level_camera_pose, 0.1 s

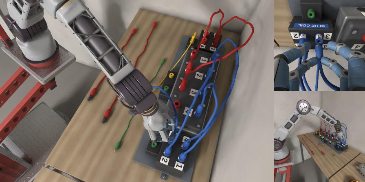R 110 692 272, 46 87 -15, 31 0 95, 33, tips 18 -24 147, 18 24 146, -18 10 144, -18 -10 144. Base. Camera 852, 0 85 53, 100 -1 0
R528673318546587485531500595033t500500500i500500500m500500500r500500500 B500500500

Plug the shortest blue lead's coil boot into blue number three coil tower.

R528675318546587485531499595033m500481490r500519490
